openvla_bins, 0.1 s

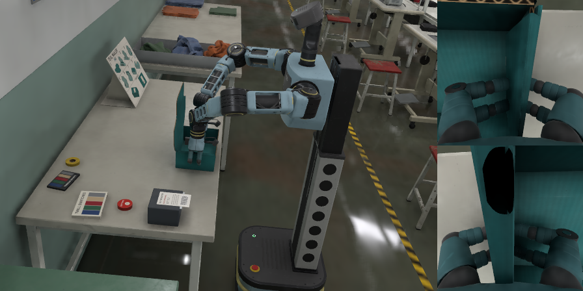R -91 -14 2135, -8 85 52, -7 51 -86, 4, tips 19 -11 106, 19 9 105, -19 9 105, -19 -11 106. L -102 81 1915, -9 90 44, -5 43 -90, 9, tips 19 19 110, 19 -7 104, -19 -7 104, -19 18 107. Base. Camera 1807, 8 -87 -48

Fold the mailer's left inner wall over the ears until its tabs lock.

128 128 128 128 128 128 1 128 128 128 128 128 128 128 128 128 128 128 128 128 129 129 129 128 127 21 128 127 127 128 128 128 128 128 128 128 127 127 128 128 128
